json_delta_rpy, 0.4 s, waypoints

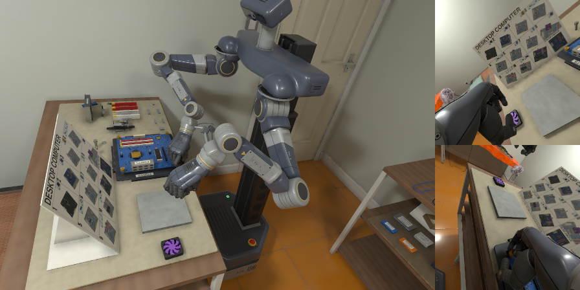R 348 52 35, 0 0 -100, 72 70 0, 9, tips 20 31 105, 18 65 108, 7 44 74, -10 41 66, -21 39 59. L 432 352 181, 0 0 -100, -100 1 0, 10, tips 18 -29 107, 17 -64 108, 6 -44 74, -10 -40 66, -22 -39 59. Base. Camera 618 902 797, -37 -72 -58, -92 36 14

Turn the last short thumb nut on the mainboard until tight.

{"right": {"position": {"x": 24.8, "y": -10.9, "z": 0.3}, "rotation": {"roll": -0.2, "pitch": 0.0, "yaw": -0.1}, "thumb": {"thumb_x": -1.0, "thumb_y": -0.4, "thumb_z": 0.3}, "index": {"index_x": -0.2, "index_y": -0.9, "index_z": 0.1}, "middle": {"middle_x": 0.0, "middle_y": 0.0, "middle_z": -0.8}, "ring": {"ring_x": 0.0, "ring_y": 0.0, "ring_z": -0.2}, "little": {"little_x": -0.5, "little_y": 0.1, "little_z": -0.6}}, "left": {"position": {"x": 0.9, "y": -2.1, "z": 0.5}, "rotation": {"roll": 0.1, "pitch": 0.0, "yaw": 0.0}, "thumb": {"thumb_x": -0.1, "thumb_y": 0.0, "thumb_z": 0.0}, "index": {"index_x": -0.2, "index_y": 0.3, "index_z": -0.1}, "middle": {"middle_x": 0.0, "middle_y": -0.1, "middle_z": 0.2}, "ring": {"ring_x": -0.1, "ring_y": 0.1, "ring_z": -0.4}, "little": {"little_x": 0.2, "little_y": 0.0, "little_z": -0.1}}, "base": {"forward": 0.1, "left": 0.0, "turn_left": -0.1}}
